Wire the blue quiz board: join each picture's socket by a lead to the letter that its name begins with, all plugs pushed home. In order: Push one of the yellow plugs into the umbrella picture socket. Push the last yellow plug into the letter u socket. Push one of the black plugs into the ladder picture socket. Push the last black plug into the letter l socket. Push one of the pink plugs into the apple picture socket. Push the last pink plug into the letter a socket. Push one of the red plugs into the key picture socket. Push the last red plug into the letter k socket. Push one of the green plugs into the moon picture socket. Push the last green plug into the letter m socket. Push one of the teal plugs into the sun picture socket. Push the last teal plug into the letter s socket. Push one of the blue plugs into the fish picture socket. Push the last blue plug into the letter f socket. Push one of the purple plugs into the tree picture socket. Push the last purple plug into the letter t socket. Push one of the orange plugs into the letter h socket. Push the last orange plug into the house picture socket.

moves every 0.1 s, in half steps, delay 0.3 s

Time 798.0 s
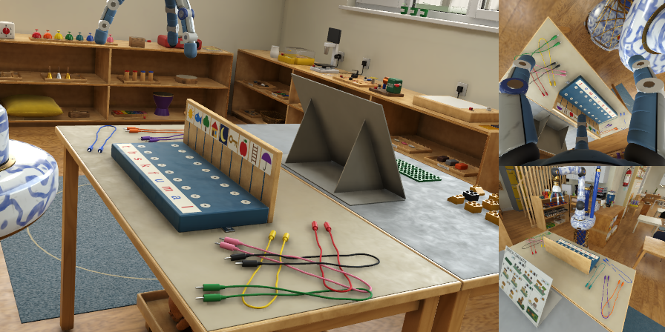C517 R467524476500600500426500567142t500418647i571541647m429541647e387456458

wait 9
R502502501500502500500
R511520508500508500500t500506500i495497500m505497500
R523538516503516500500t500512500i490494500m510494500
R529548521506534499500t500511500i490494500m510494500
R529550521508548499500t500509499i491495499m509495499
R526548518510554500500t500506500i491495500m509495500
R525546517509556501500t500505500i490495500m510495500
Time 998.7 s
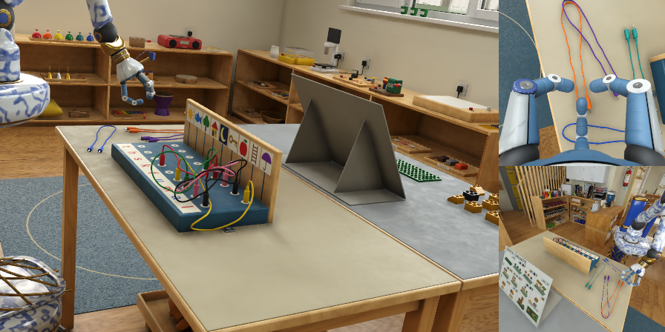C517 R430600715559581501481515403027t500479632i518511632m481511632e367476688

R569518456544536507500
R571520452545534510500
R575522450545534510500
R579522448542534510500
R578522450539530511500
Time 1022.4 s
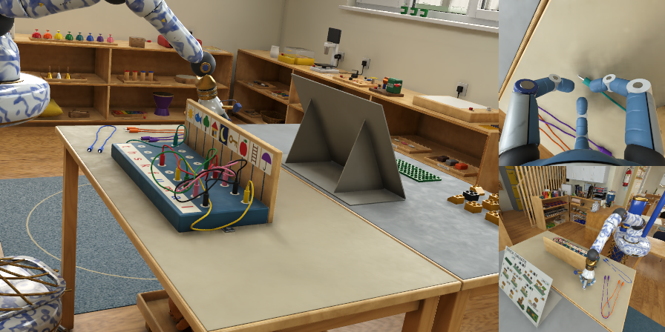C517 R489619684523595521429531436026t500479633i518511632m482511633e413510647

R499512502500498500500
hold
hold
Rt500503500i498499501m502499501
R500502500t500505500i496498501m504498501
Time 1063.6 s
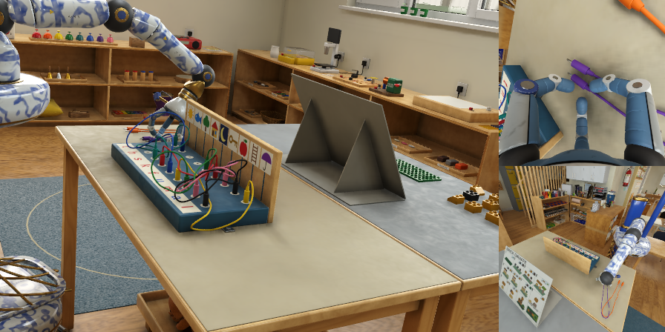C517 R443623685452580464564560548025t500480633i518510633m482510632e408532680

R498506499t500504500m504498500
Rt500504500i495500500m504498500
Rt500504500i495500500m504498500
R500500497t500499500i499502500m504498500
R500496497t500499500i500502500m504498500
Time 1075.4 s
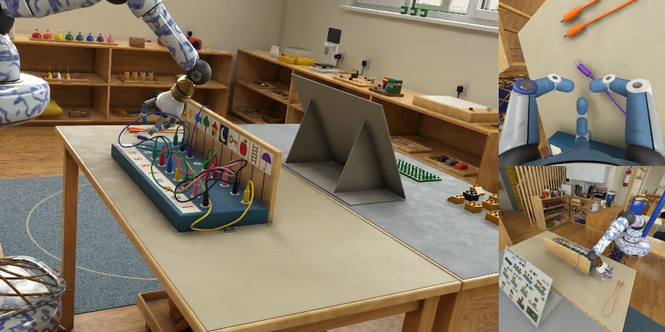C517 R436615683444580522574560470027t500479633i518511632m482511633e411511662

R492524504500498500500
R494518501t500503500i498499500m502498500
R497510500t500506500i496498500m504497500
R500504500
R500504500t500504500i496498500m504498500
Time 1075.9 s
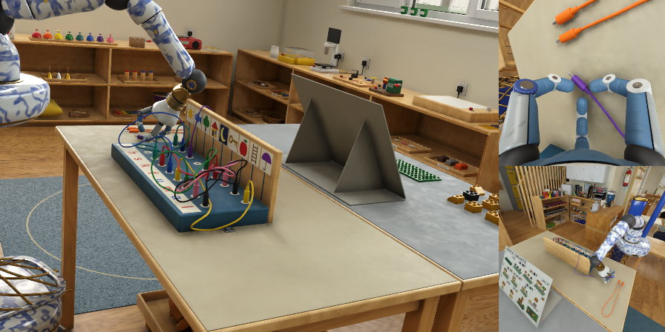C517 R433622687444580521575560472027t500479633i518511632m482511633e411515665

R498506499t500504500i496498500m505498500
Rt500504500i496499500
Rt500504499i496499500m504498500
Rt500500499i495499500m505498500
R500500500t500499500
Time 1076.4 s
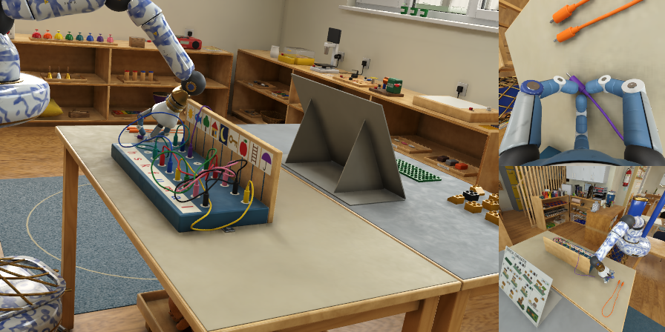C517 R433624687444580521575560472013t500486633i514506632m487506632e412516665

R500494500i500501500m501501500
R500488500t500502499i497500498m503499498
R500480500t500505498i495498496m505498496
R498472499t500505497i494497496m506497495
R500470500t500505498i493497496m507497495
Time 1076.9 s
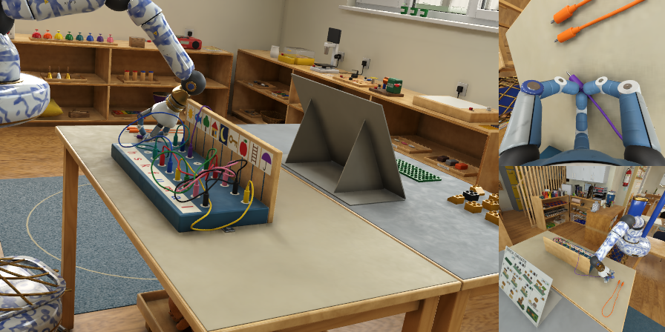C517 R433623687444580521575560472008t500486633i510505633m491505633e411515665

R500472500i492496495m508496494
R500482500i491496494
Rt500504497m510495493
Ri491495493
hold
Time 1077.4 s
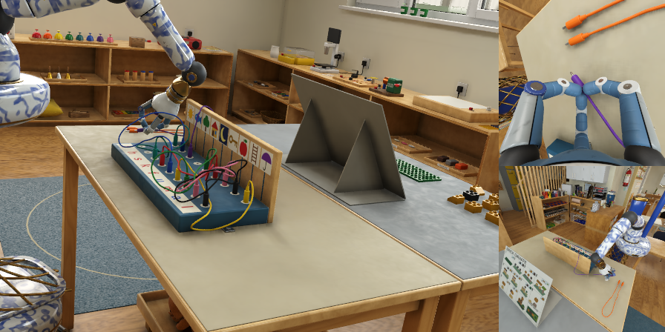C517 R433616687444580521575560472004t500491631i510505632m491504632e410510665

Rt500503499i491496494
hold
R501488491501500498500
R503468478506496495500
R506450467515490486500
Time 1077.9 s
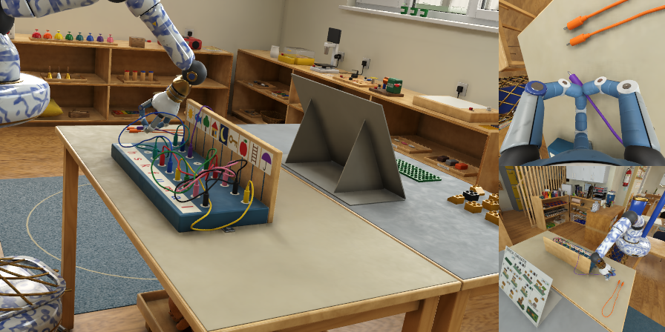C517 R433616687444580521575560472002t500492630i510504632m492503632e410510664

R505440462523482475500
R503436458528476468500
R503440458529474466500
R506448457527474465500
R506452457524474463500
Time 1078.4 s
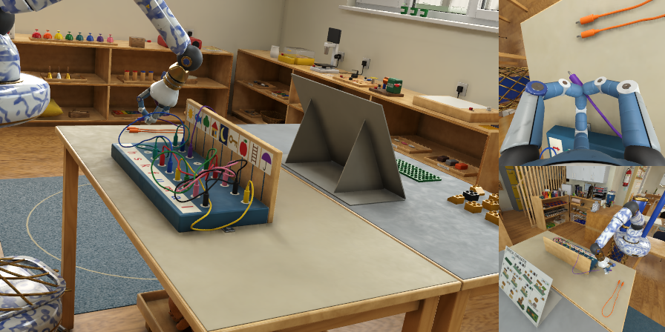C517 R434605679454584527585551487002t500492630i509504632m492503632e406498658

R504458456522474462500
R504464453521472461500
R503472451519472460500
R504478449516472460500
R504484449515474459500
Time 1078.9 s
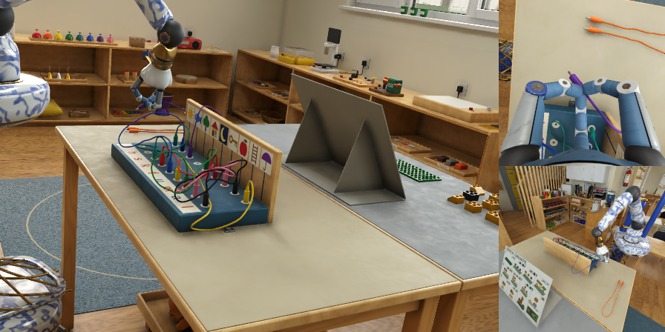C517 R436592668477589539597517519002t500492630i509504632m492503632e394480643

R504490446511474457500
R503496444510472455500
R502500442508472454500
R502508442505474455500
R502516442504476453500
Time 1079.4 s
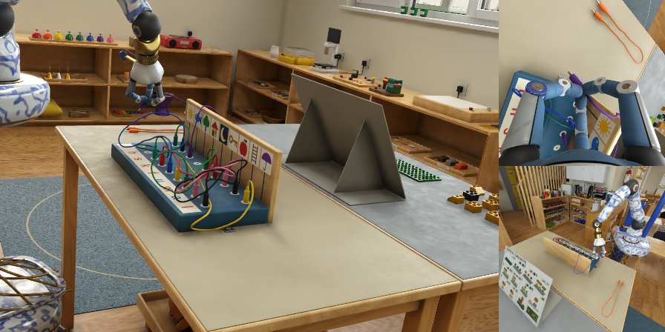C517 R438587654501588548587475543002t500492630i509504632m492503632e384472629

R502532450501476454500
R500552458498476452500e493540409
R499558470497482459500e496550409
R497554480499488474500
R499536492499494487500
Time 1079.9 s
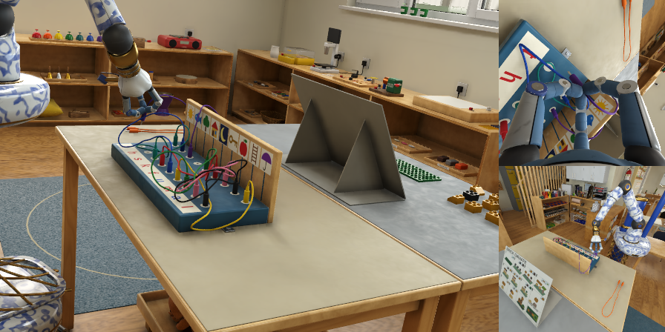C517 R440592639526580554556442559002t500492630i509504632m492503632e378474611

R501516498
R500504500498500499500
hold
hold
hold
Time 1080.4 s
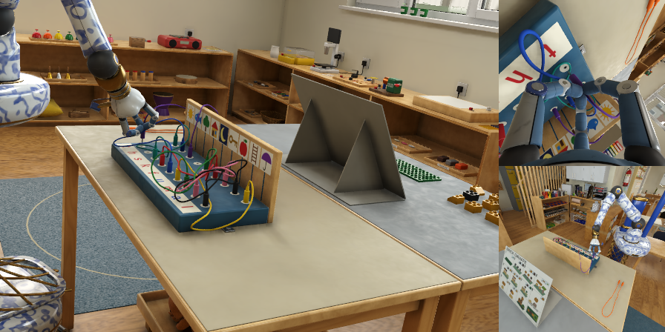C517 R440602635535575556540434564002t500492630i509504632m492503632e378484595

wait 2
R496506499502500497500
R492510497503498495500
R497510498
R502508501
R503508502
R504506501
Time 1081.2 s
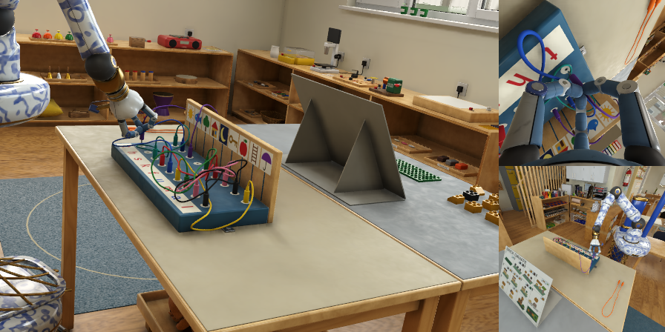C517 R439603635536574557538433563002t500492630i509504632m492503632e377486592

R502506501
R498506499
R498504499
hold
hold
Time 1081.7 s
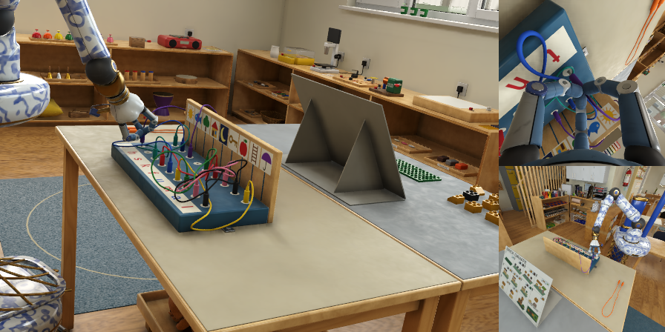C517 R440605635536574557538433563002t500493630i509504632m492503632e378488591

R500506500
R500510500
R500514500
R502514501
R500514500
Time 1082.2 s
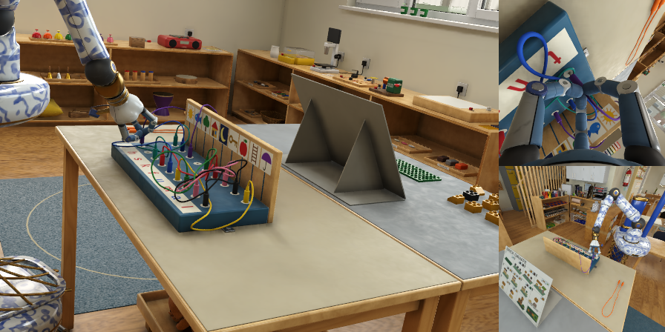C517 R439606635536574557538433563002t500493629i509504632m492504632e378488590

R500516500
R502518501
R502514501
hold
hold
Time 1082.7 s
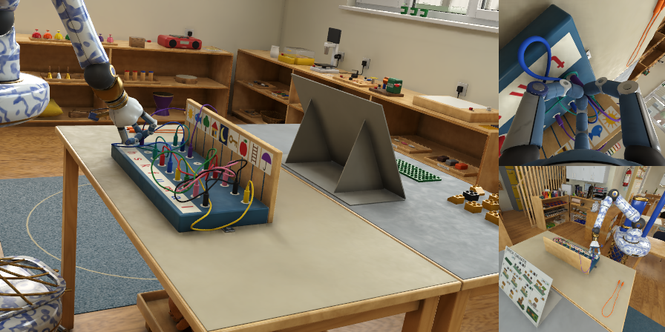C517 R439608635536574557538432563002t500494629i509505632m492505632e379491588

R500502500500500500500t500500501i492495495m508495495
R500496500t500494502i499499498m501499498
R498494499t500487504i506504500m493504500
R498492499t500486504i509506501m490506501
R496488495t500489502m490507501
R496482492t500495500i505503501m494504501
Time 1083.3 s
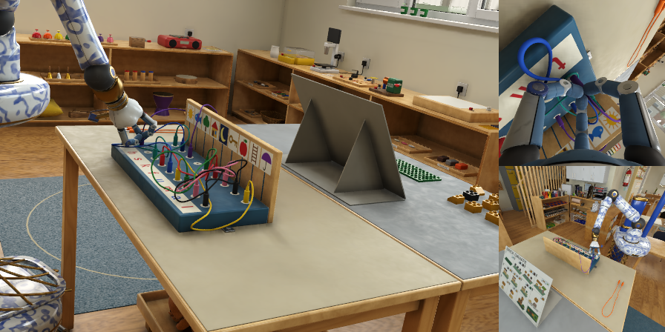C517 R439609635536574557538432563003t500493630i510505632m491504632e379491588

R493474490m498501500
R491464491
R493452507498502506500
R496446529494502513500t500501500
R497460566487504525500
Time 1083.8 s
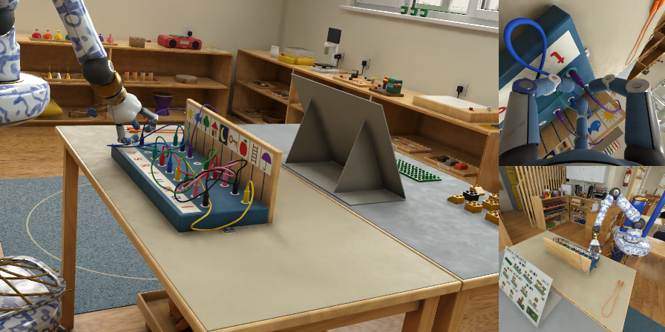C517 R438604633536574557538432563027t500479632i518510633m481511633e376487590

R498474596482508539500
R498486606475512546500
R496492603472512546500
R496492598469512544500
R496494595467514543500
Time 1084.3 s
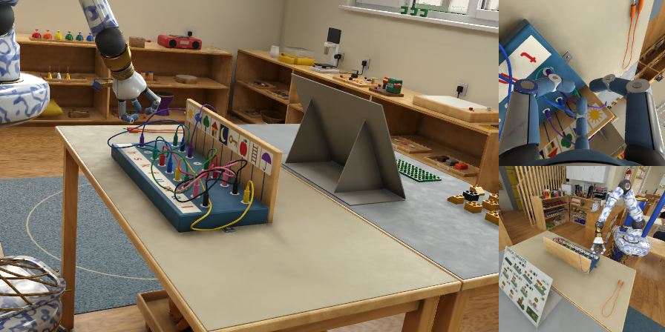C517 R436594646524584549552446567026t500479632i518511633m481510633e378472614

R497498594464516541500
R497500591462516539500
R498502592461516538500
R497508594459514537500
R499520595458514534500
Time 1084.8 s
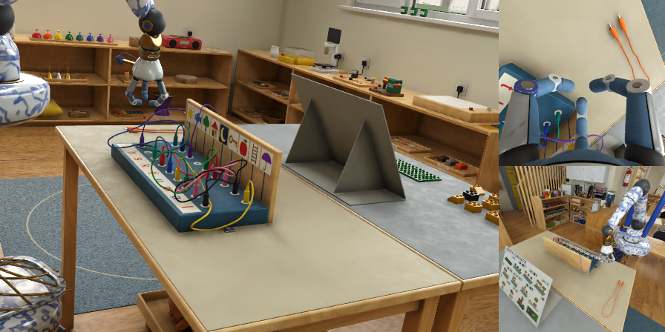C517 R434592672491597522574492567026t500479632i518511633m481510633e385472650

R499538590460514533500
R498564572460514528500
R498582550464512526500
R498576530476508517500
R497560518489504509500
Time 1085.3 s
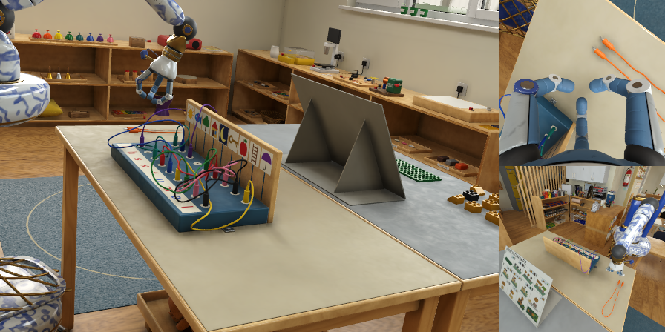C517 R432596696459591489576541550026t500479632i518511633m481510633e395494678

R497534508
R500514500500500500500
R501502498500500500500
hold
hold
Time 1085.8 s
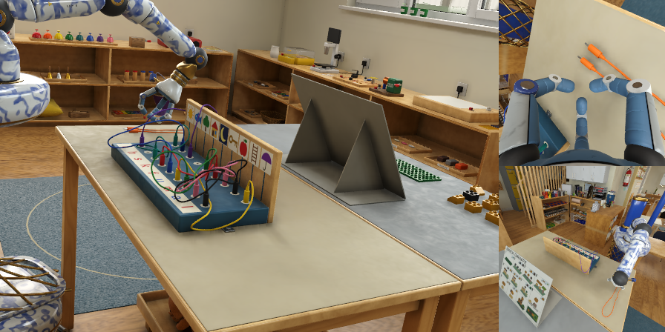C517 R431612704446580474572560535026t500479632i518511633m481510633e402522688

hold
hold
R488510504
R477520505
R469526505500498500500
R470530504
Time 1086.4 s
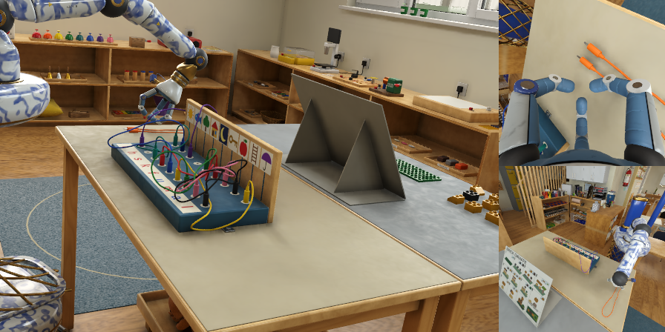C517 R432612704446580473572560535026t500479632i518511633m481510633e402522688

R480530500
R488528499
R492524497
R495518497t500502500i497498500m503499500
R498510499t500505500i496497500m504498500
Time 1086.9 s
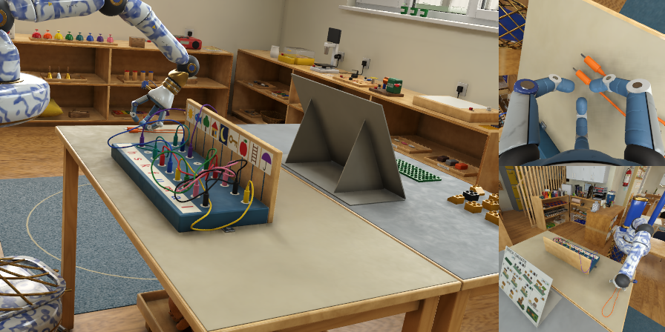C517 R425619705446580473571560536026t500479632i518511633m481510633e400522690

R498506499i496498500m504498500
R500506497t500504500i495498500m504497500
Rt500504500i495499500m504497500
R500504497i495499500m504498500
R498504499t500504500i495499500m505498500
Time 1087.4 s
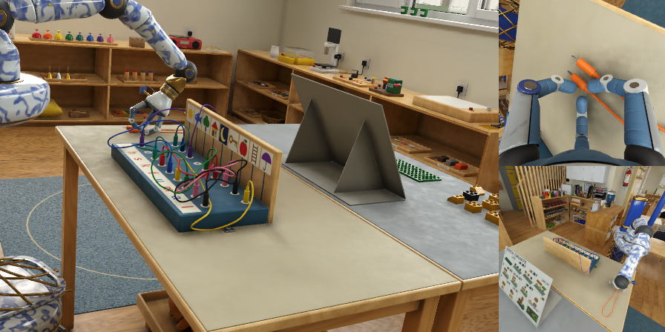C517 R424624705446580473572560536019t500483632i516508632m485509633e401523691

Rt500504500i495499500m505498500
R500500497t500504500m505498500
R500494497t500499500i500502500m505498500
R500490497t500502499i496499498m504498498
R500480500t500504497i492497495m507496494
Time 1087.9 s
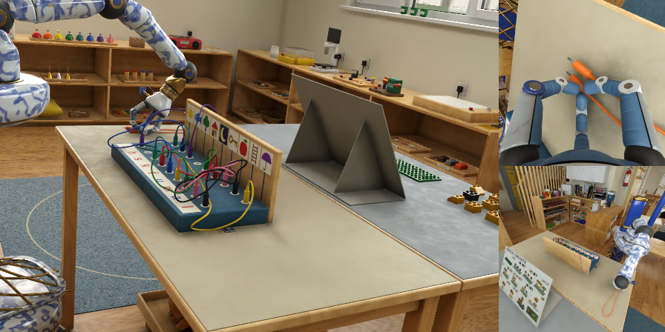C517 R424624705446580473572560536007t500488633i511504632m490505633e401524691

R500472500t500505497i491496495
R500470500m507497494
R500472500
R500482500t500502499
hold
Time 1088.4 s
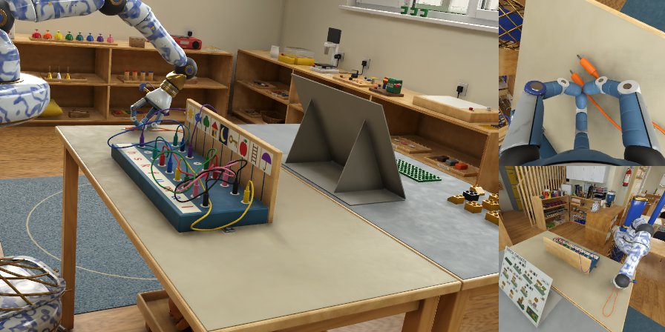C517 R423620704446580473572560536004t500491631i510505633m492504633e400520690

hold
hold
hold
R504480483504498501500
R511460464510496500500
R516438447521492498500
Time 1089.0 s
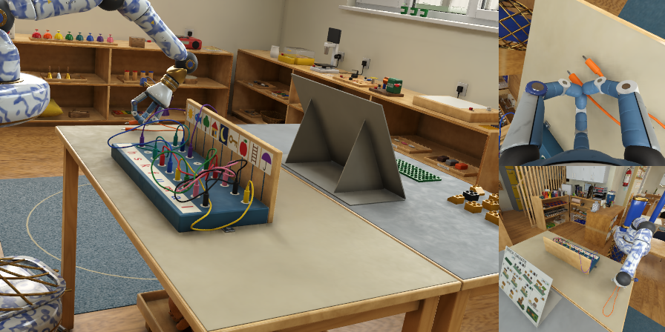C517 R424616704446580473572560536002t500492630i509504633m492503633e399518690

R517426438533488494500t500503499i492497495
R518420430540482492500i491497494m509497494
R519420425544480490500t500504498i490496493m510496493e479404416
R522428425545478488500
R521438422546478486500
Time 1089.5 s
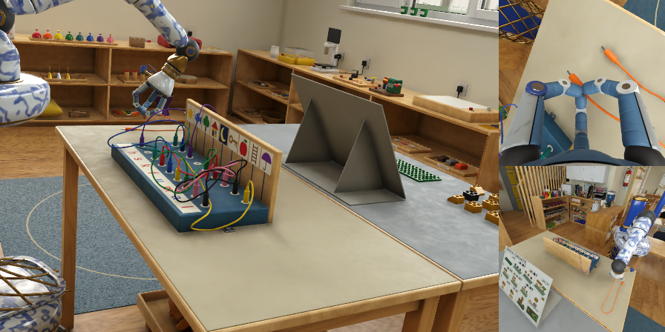C517 R427604694450585483570551549002t500492630i509504633m492503633e399501680

R521452419543478484500t500504498i489495493
R522464415543476481500
R523474413542476479500
R522484410539478476500
R519490411539478473500i489495492m511495492
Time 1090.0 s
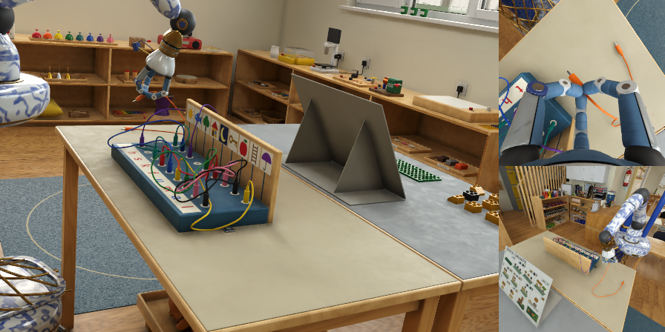C517 R433586674462592512562515577002t500493630i509504633m492503633e393480656

R521494409538478471500
R523500406538478468500
R521508405534478466500
R521524405533480464500
R521542409532482462500
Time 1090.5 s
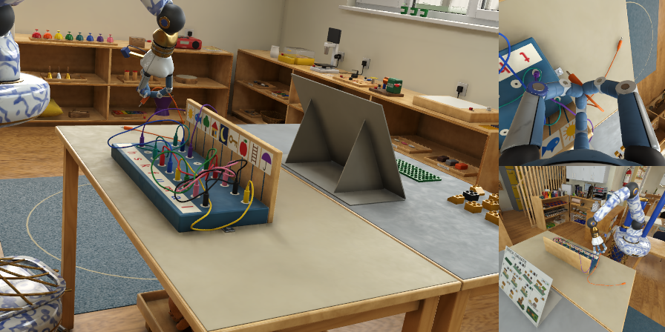C517 R440582650478589541542471586002t500493631i509504633m492503633e389476632

R516564430528484464500
R506578453522488469500
R503572475512492479500
R500552486506496487500
R501528496
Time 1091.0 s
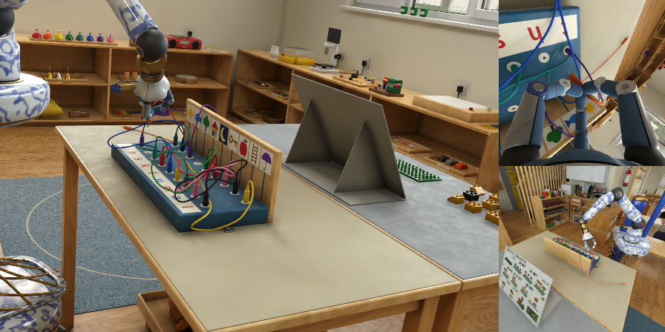C517 R446591627497577564510436576001t500493631i509504633m492503633e391487606

Ri490496493m510496493
Rt500503499i492497494m508497494
R500500500
hold
hold
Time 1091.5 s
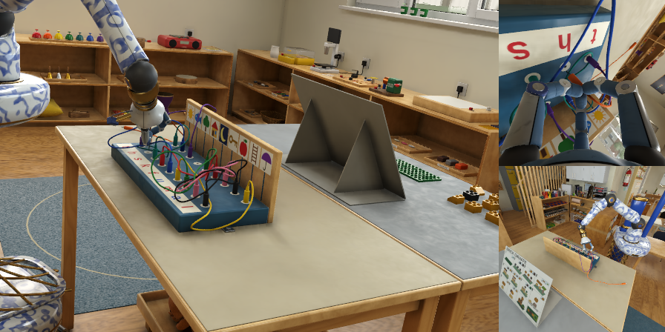C517 R447602623502572569500431572001t500493631i509504633m492503633e393497598

hold
R497506498506502502500
R495512497510504503500
R498512499
R502508504
R502506504
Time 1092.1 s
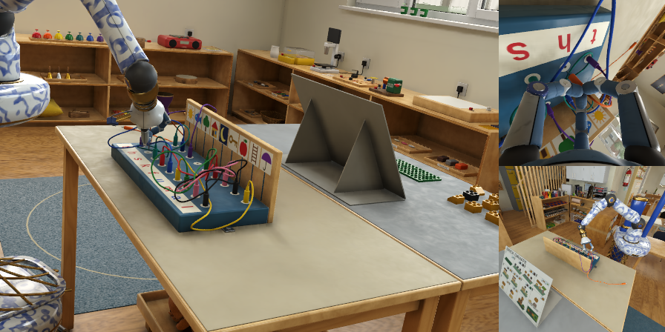C517 R446603623502571570501430571001t500493631i509504634m492504633e393498597

R502506501
R500506500
R500506500
hold
Ri491496493m510495493
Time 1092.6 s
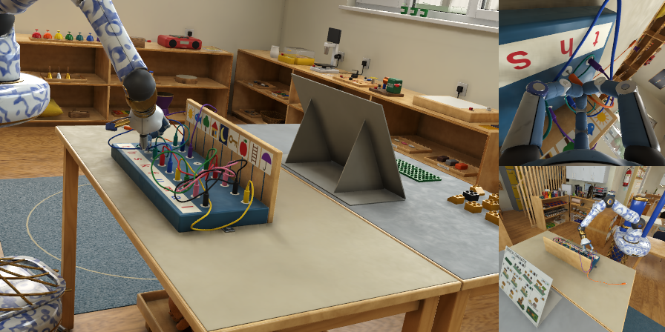C517 R446605623503569572502427569001t500493631i509504634m492504633e394501595

Rt500503498i490495493
Rt500504498i489495492m511494492
R499504502
R499506502
R500510500
R500514500
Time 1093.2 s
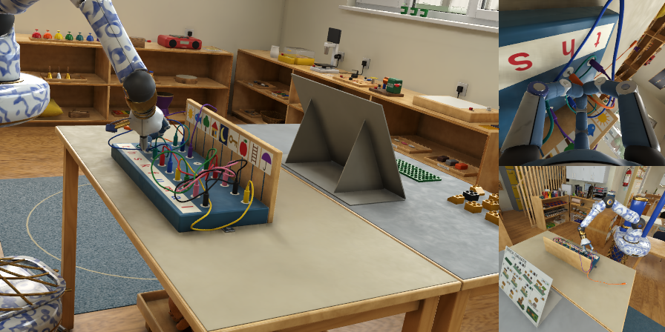C517 R446606623503569572502428569001t500494631i509504634m492504634e394501595

R499514502
R499516502
R500518500
R500518500t500503498i489493492
R500516503
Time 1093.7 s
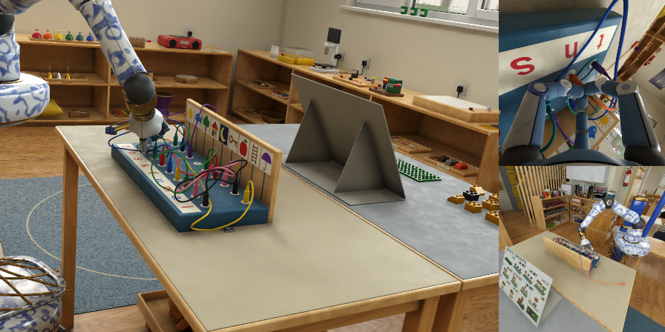C517 R446607623503569573502427569001t500495630i509505633m492505634e394502595

hold
hold
R500504500
R500496500500500500500t500498500i493495495m506495495
R501494498t500490502i502501498m497501498
R500492497t500486502i508505499m491506499
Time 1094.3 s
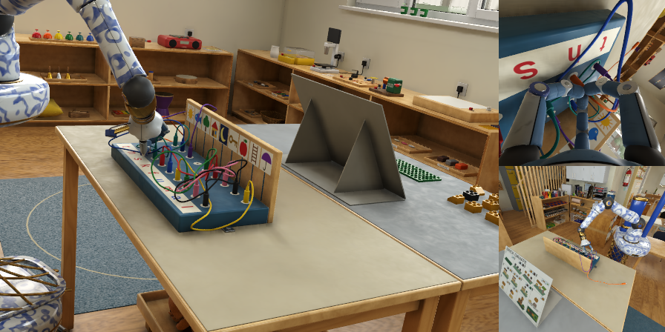C517 R446609623503569573502427569002t500495630i509506633m492506633e395504595

R500488493t500487502i509507500m490507500
R500482490i508505501
R498474486
R498466486i501501500
R497448498500504507500
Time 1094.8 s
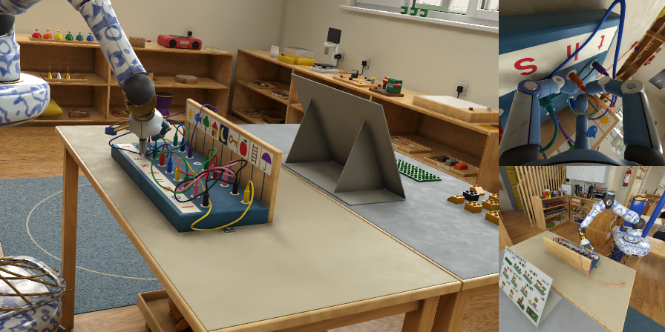C517 R446607622503569573502427569019t500482632i515508632m486508632e394502595

R493436520496508517500
R487440552491514530500
R480452579490522542500
R476470589486526547500
R476486589484528547500
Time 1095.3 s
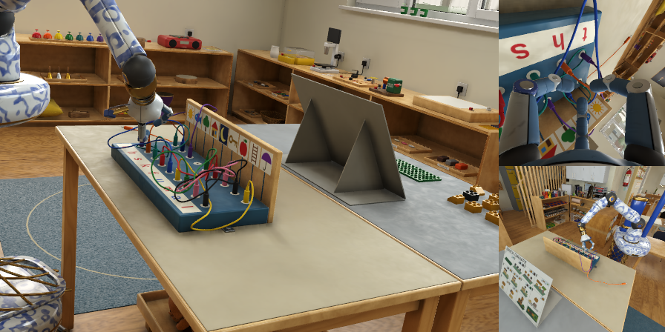C517 R445595622501570571508429570027t500479633i518511633m482511633e391494598

R478494585482528546500
R481494582482528546500
R480496579479528544500
R480498579477530543500
R481496578475532541500
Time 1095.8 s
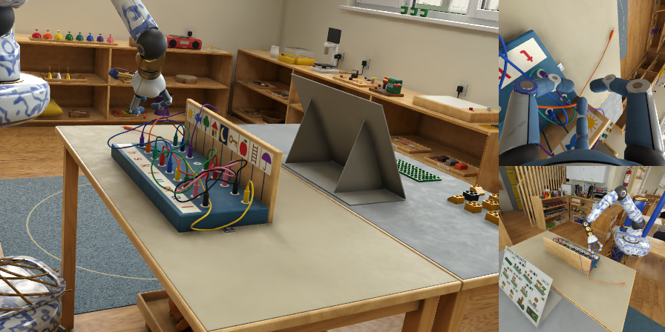C517 R439588644487577562552452571027t500479633i518511633m482511633e391482618

R481496575474532540500
R483498576472530539500
R483498576472530536500
R481500578470532535500
R480502579468534534500
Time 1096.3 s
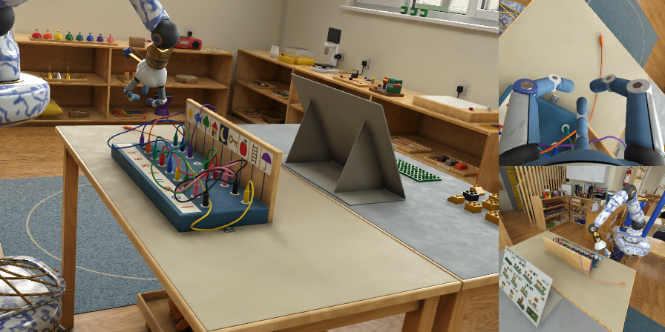C517 R433587665471581551582494556027t500479633i518511633m482511633e393479637

R482508580465534532500
R482518580465532532500
R484536574465532529500
R488556565463532528500
R491574550463532525500e525570572
